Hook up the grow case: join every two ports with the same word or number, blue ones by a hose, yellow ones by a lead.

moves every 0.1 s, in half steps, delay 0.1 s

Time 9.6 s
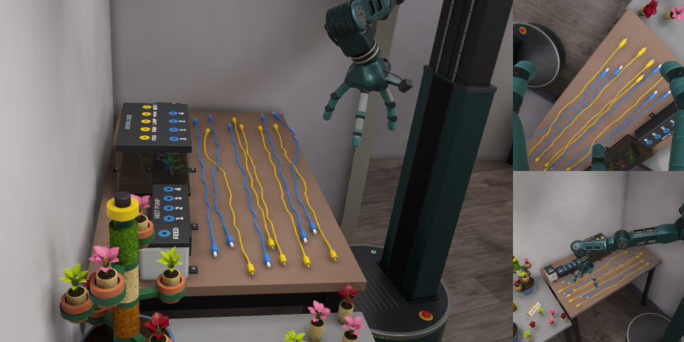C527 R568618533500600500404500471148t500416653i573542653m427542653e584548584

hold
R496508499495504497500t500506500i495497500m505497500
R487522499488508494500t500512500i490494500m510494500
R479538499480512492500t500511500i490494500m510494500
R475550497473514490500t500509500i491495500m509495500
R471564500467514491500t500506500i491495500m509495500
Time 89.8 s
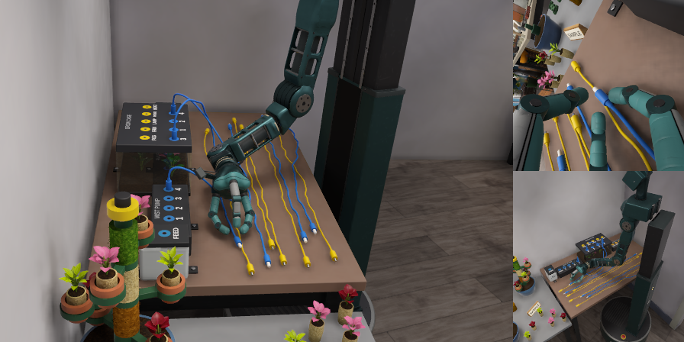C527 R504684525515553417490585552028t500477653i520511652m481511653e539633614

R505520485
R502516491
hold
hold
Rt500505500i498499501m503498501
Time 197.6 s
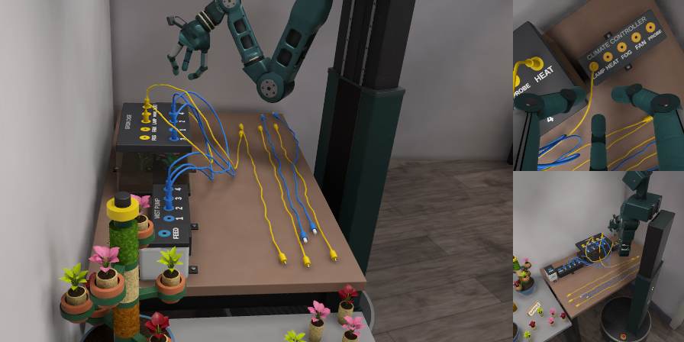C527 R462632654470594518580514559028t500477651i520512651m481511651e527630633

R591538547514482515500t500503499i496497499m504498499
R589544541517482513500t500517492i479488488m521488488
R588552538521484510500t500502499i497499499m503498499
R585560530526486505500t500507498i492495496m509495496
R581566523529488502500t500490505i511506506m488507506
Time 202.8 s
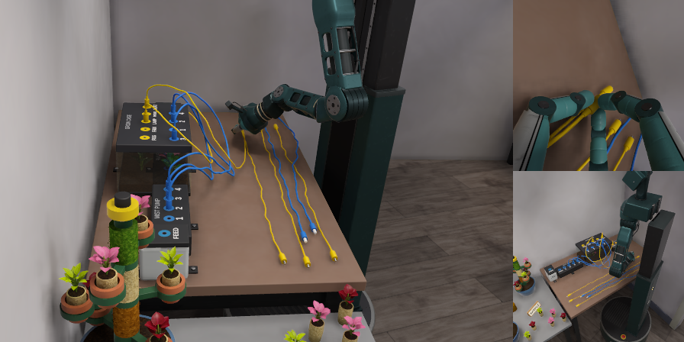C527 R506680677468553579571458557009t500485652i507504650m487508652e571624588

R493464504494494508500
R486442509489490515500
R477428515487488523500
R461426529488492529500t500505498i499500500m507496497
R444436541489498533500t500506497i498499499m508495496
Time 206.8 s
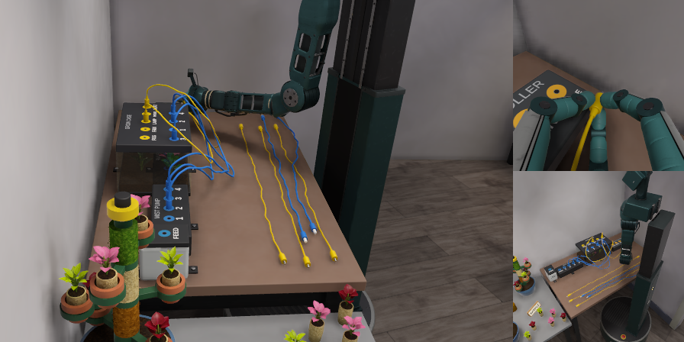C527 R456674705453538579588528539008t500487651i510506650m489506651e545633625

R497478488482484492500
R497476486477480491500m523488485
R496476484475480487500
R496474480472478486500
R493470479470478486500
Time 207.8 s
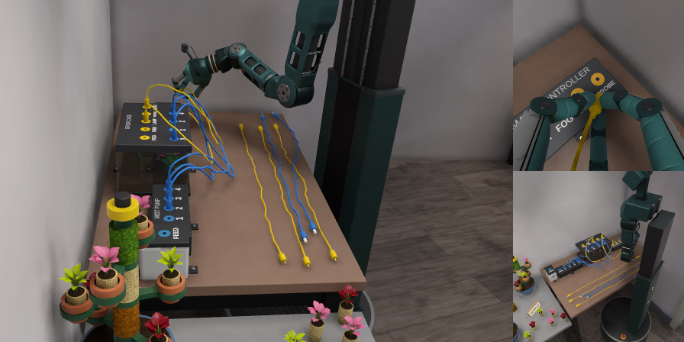C527 R453660694445575537578531554008t500487651i509505650m489506651e540632632

R483462463469484480500t501519489i476486481m525488483
R483464463469486478500t501519489m525488483
R481466461470486478500t501518490i478486483m523489485
R481470461470486478500t501518490i478486483m523489485
R483476461472486476500t501518490i478486483m523489485
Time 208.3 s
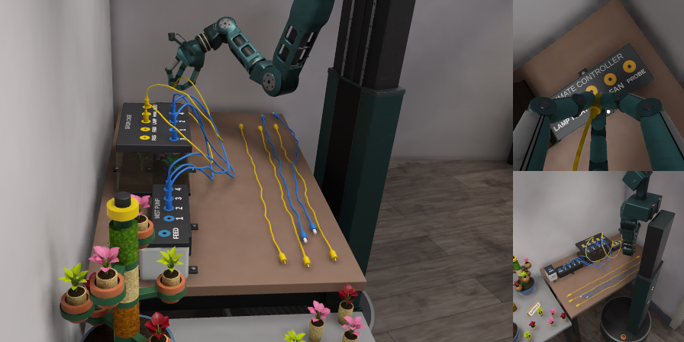C527 R449651684457590508576532556008t500487651i509505650m489506651e529628643

R483482463473486473500t501518490i478486483m523489485
R484490465475486473500t501518490i478486483m523489485
R487500468477486472500t501518490i478486483m523489485
R490518474479486472500t501518490i478486483m523489485
R491536479479486472500t501518490i478486483m523489485
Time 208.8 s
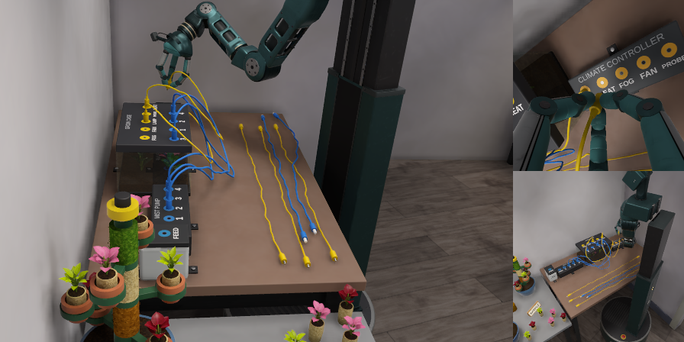C527 R446648673480596482576526559008t500487651i509505650m489506651e516621652

R495556487484486473500t501518490i478486483m523490485
R496568493487486476500t501520488i475484479m526488482
R499568496492490483500t501523485i472483475m529486478
R502556500496496493500t501525484i470481472m532484475
R502540500500500498500t501525484i470481472m532485475
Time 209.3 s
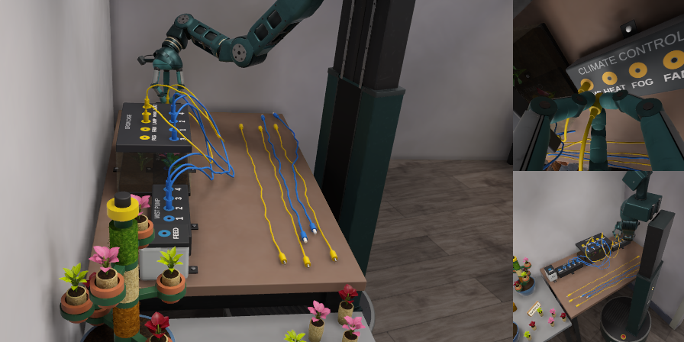C527 R445662669505595468574518565008t500487651i509505650m489506651e506613657

R502526500500500500500t501523486i472483475m529486478
R500514500t501517490i478486482m523490485
Rt501517490i478486482m523490485
Rt501517490i478486482m523490485
Rt501518490i478486482m523490485
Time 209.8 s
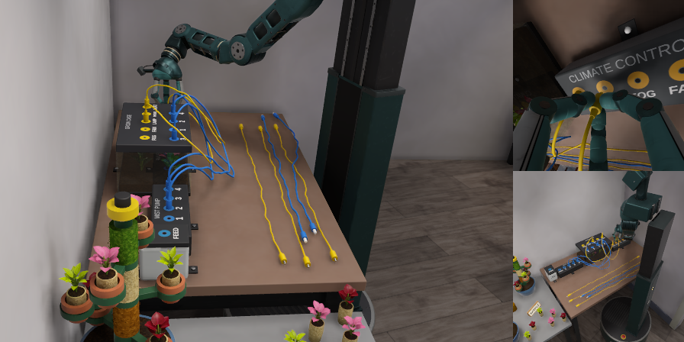C527 R445669670506594468574517565008t500487651i509505650m489506651e506612658

Rt501519489i476485481m525490484
R498504502502500498500t501520488i475484479m526489482
R497510503503500495500t501520488i475484478m526489482
R498512500501498496500t501520488i475484478m526489482
R502510498t501520488i475484478m526489482
R503506497t501520488i475484478m526489482
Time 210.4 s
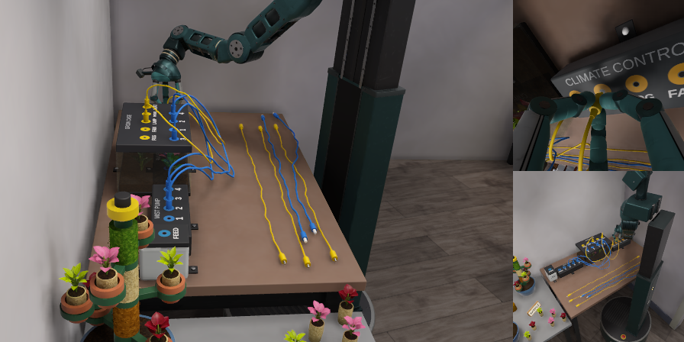C527 R445671670509594468574515566007t500487651i509505650m489506651e504611658

R503506497t501520488i475484478m526489482
R502510500502500500500t501520488i474484478m526489483
R500514500504500501500t501520488i474484478m526489483
R502518498506500501500t501522487i473483476m528488481
R503522497506500501500t501524485i470481472m531486477
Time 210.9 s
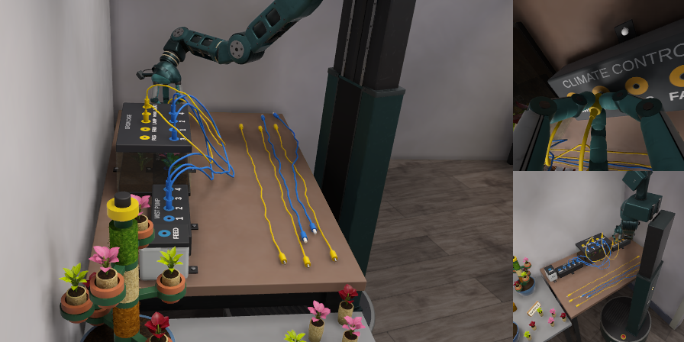C527 R446672670508595470574515566007t500487651i509505650m489506651e504611658

R503524495t501527482i467480468m534484473
R505528495504500499500t501528481i466479466m535483471
R505530495t500529480i468482471m535480469
R503526495
R503508497
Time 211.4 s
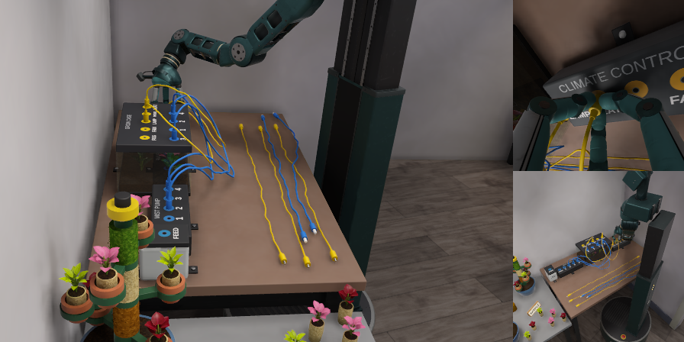C527 R445674670507596474573513567007t500487651i509505649m489506650e505613656

R502498500
R502496500
R502496500
Rt500524485i472484477m530483476
Rt500522487i475485480m527484479
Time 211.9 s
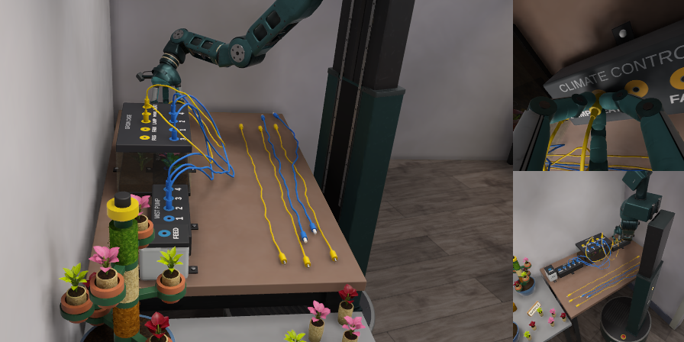C527 R445674670508596473574512567007t500487651i509505650m489506651e506613656

Rt500518490i479488485m523487484
Rt500506497i492495496m508495496
Rt500500499i500500499m499500500
Rt500499500i501500500
Rt500499499i501501499m499501499
Rt500499499i501501499m499501499
Rt500496500i505503500m496503500
Rt500494501i507504501m495503501
Rm495503501
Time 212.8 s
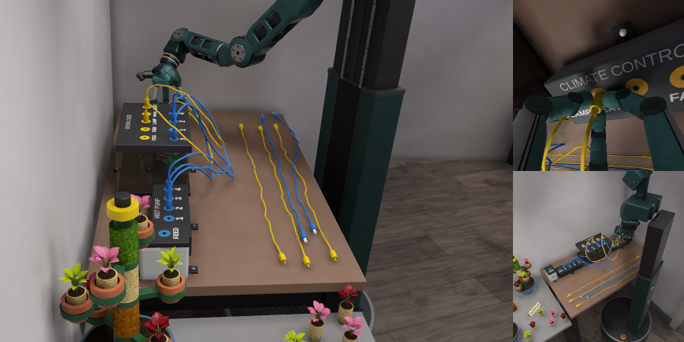C527 R446673670508596473574512567015t500483651i513507650m486508651e506613656

Ri504502502m497502501
R500498500t500497501i504502501m496502501
R499486504t500491501i508505501m492505501
R498470509t500486500i512507500m488507500
R494452520t500486500i513507500m487507500
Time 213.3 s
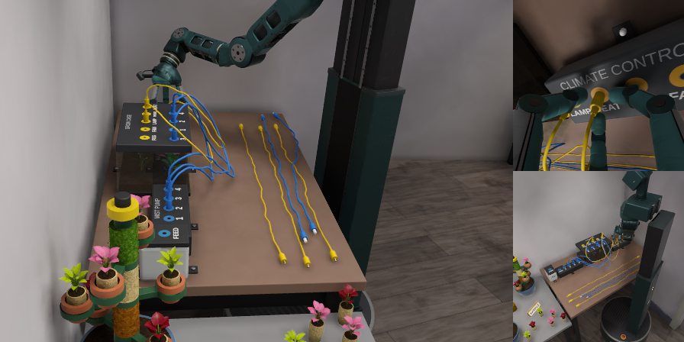C527 R446672670508596473574512567033t500475653i521512652m479512652e506613656

R492438530
R491424543
R494420548
R514442536505502505500
R539470518514504509500
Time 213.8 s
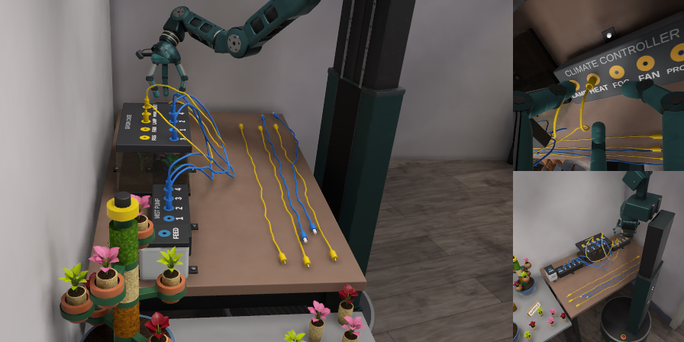C527 R444656678508596474574512567061t500461653i534519652m466519652e502607662

R564494502522504514500
R577502497528504516500t500503500i498499500m502499500
R589510494532502515500t500509500i493496500m507496500
R595516493532502513500t500512500i490494500m510494500
R595522493534502513500t500513500i490494500m510494500
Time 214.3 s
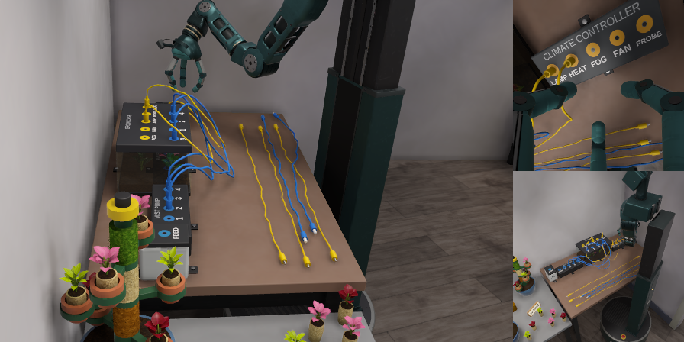C527 R457652681496599491574509566059t500463653i533519652m467519652e519621653

R593526494534500513500t500506500i491495500m509495500
R591532494535500511500t500505500i496498500m505497500
R587534493535500509500t500502499m501499499
R579538495536502506500t500508498i493496497m507496497
R571540496536502504500t500501500i498499500m501499500
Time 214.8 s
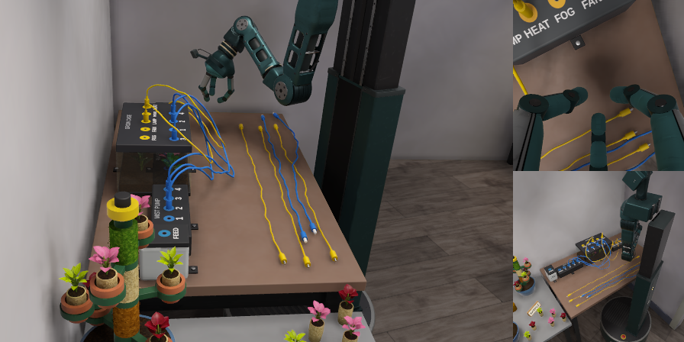C527 R483660681483596524575497567030t500477653i521512652m480512652e542633631

R563542496536502504500t500503499i495497498m505497498
R554542496538504504500t500497501i502501501m498501501
R545540498537504502500m498501501
R537540500537504500500
R529538500537506500500
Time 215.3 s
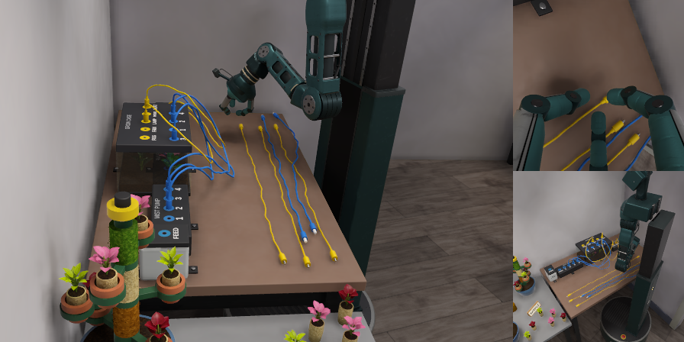C527 R499670681480582554577479560025t500479652i518511652m482510652e559632607

R522536499537508500500
R516534500537508500500
R513532503535508500500
R507526505529508500500
R503520503520506500500
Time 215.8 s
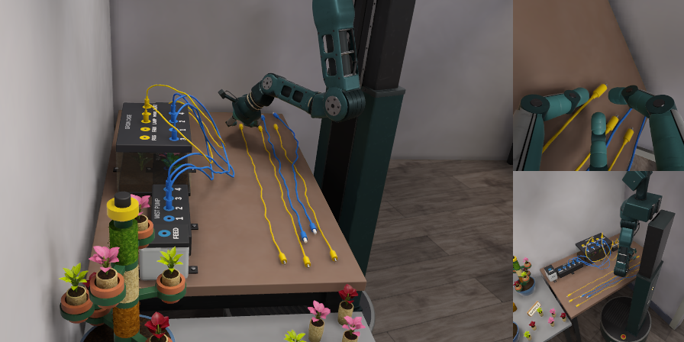C527 R505679682485561578580461546027t500478652i519511652m481511652e572627597

R500512500511504502500
R500504500504502501500
hold
hold
R499504515500504500500
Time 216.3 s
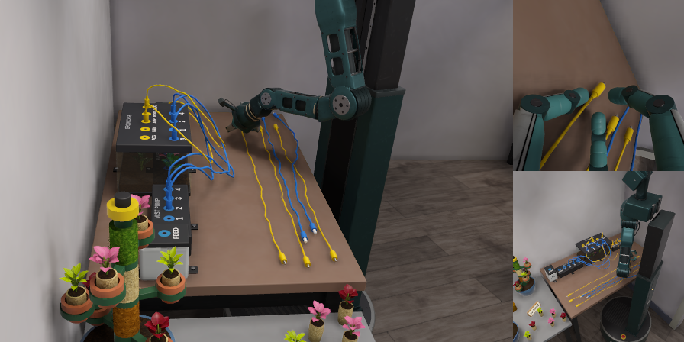C527 R505681683487553584582457539027t500478652i519511652m481511652e575627599

R501508531500508500500
R502512536500510500500
R504514536498510500500
R501516531
R499518525500504500500
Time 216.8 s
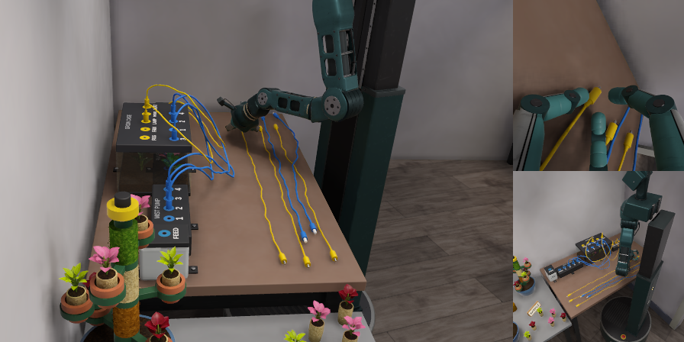C527 R506684689493553585584458534027t500478652i519511652m481511652e570629601

R500518516
R500514510
R498508502
R500506498
Rt500498501
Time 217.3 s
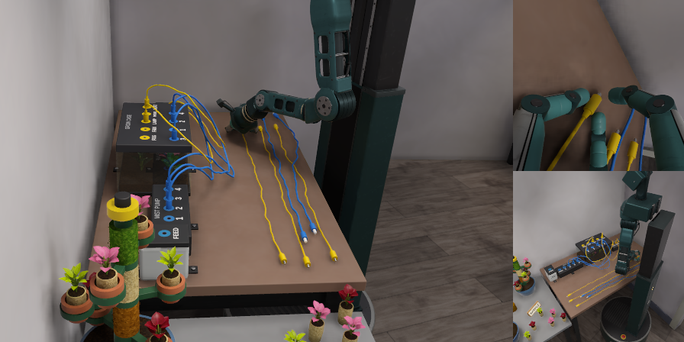C527 R506687693494552585585458532026t500479652i519511652m481511652e566630603

Rt500501501i499499501m501499501
Rt500504501i497498501m503498501
Rt500504500i496498500
Rt500501500
Rt500505498i493496497m505497497
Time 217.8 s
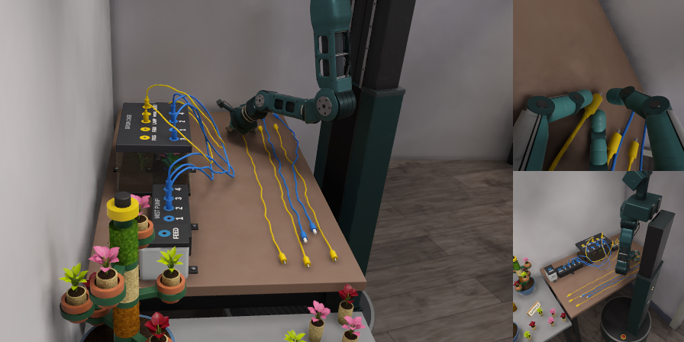C527 R506687693494553585584457532019t500483652i517510653m485509652e566630603

Rt500508497i489494495m510494495
Rt500511495i487492493m513493493
Rt500506497i495497497m508496496
Rt500502499i503502502m503498499
R500494500
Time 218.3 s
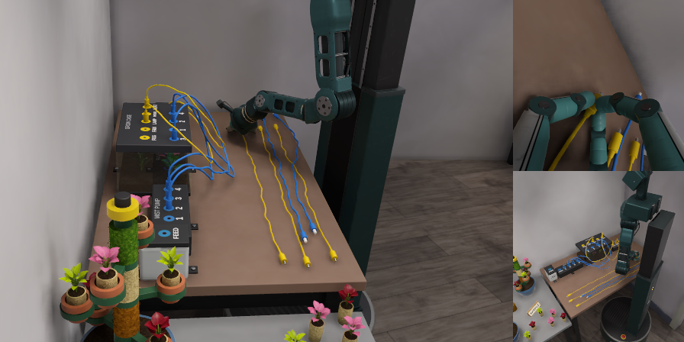C527 R506687693494553585584457533006t500486651i504503647m487507651e566630603

R500484500t500503499i504502502
R493472497498498502500t500504499m505497498
R487462495497496507500
R470450496493494516500
R454440498491492525500
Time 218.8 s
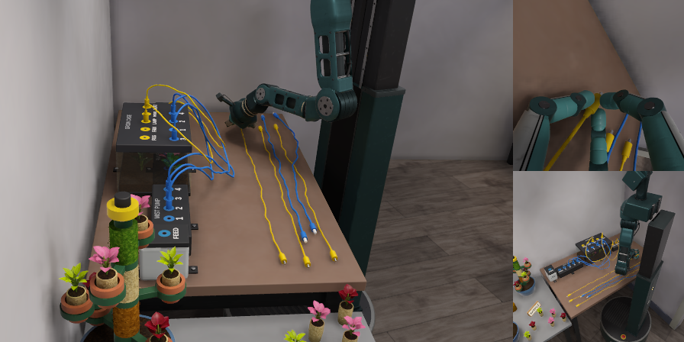C527 R504681692491554584585461535011t500485652i510506650m487508652e567630602

R435432504491492531500
R426434506491492533500
R416436511493492534500t500504498i499499500
R412442511495494534500
R407450513495494534500
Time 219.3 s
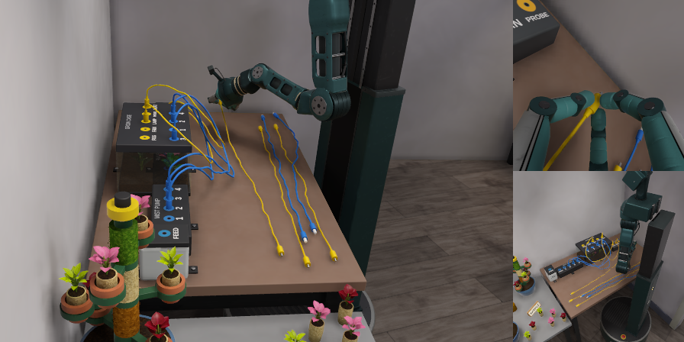C527 R485664693470555578590489543010t500486652i509505650m487508652e563631606

R405460513495496534500
R405480517498500535500
R413502515500502537500
R439526512501504531500t500505498i499499499m507496497
R469542507501506522500t500506497i497498498m508496496
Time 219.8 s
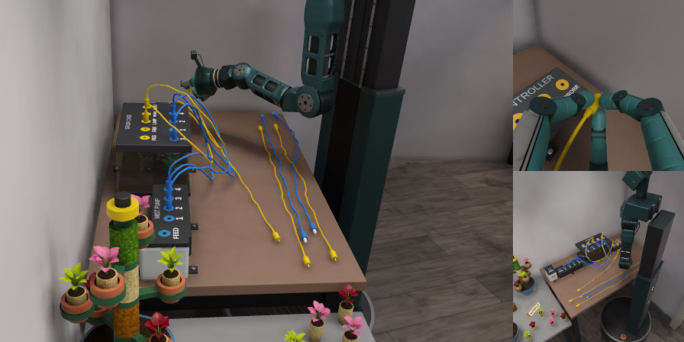C527 R461659697454545576588518543010t500486652i508505650m486508652e554633617

R491546504502506516500t500507497i496498498m510495495
R500542502503504512500t500504499i501501501m505497498
R502538502502504508500
R502536500501504506500t500504498
R500530498
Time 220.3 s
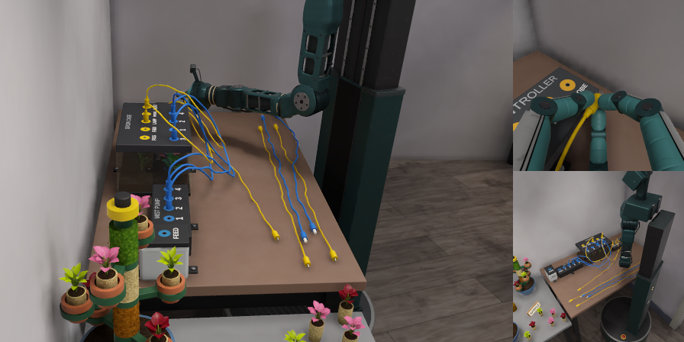C527 R459669698453539579588527539009t500486652i508505649m486508652e552634620

R498524498500502502500
R498512500
hold
hold
hold
R496504499t500502499i502501501m504498498
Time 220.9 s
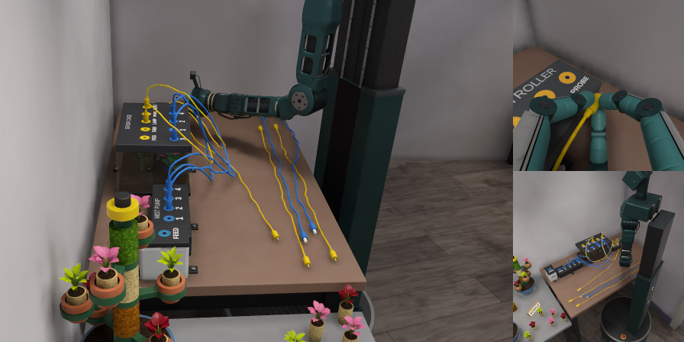C527 R459674698453538580588528538010t500486652i508505650m486508652e550634621

R492506500m504499498
R490508500502502502500m504499498
R492508500m504499498
R496508499m504499498
R493508497t500502499i501501500m503499499
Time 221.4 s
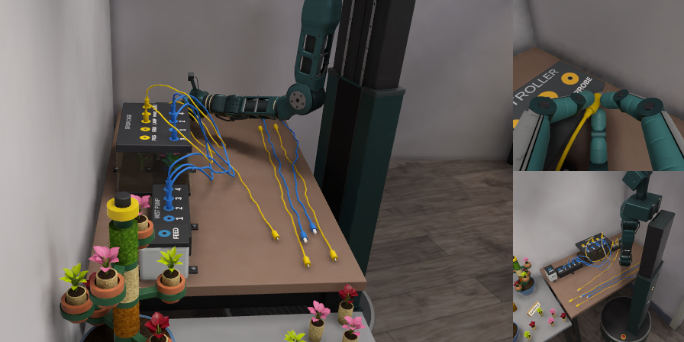C527 R457675698454536581588529538011t500485652i510506650m487508652e549634622

R491510498500500500500m502500499
R491512498i502501501m502500500
Rt500502499m501500500
Rm501501500
Rt500501500m500501500
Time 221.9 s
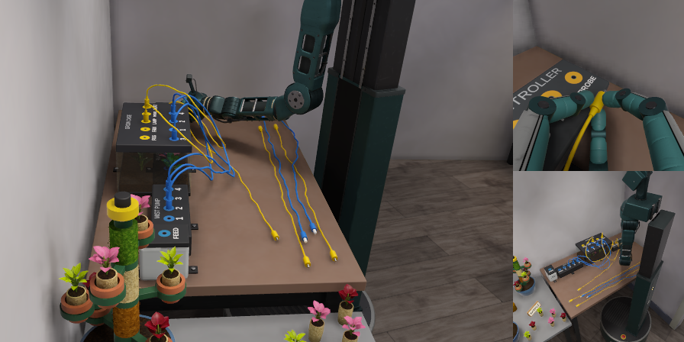C527 R455676698454536581588529538013t500485652i513507651m487507652e547634623

Rm500501500
Rt500503499i496497498m503500499
R504496501t500511495i486492492m514492492
R511488502t500520488i475485481m525486482
R515476503t500523486i472484478m527484479
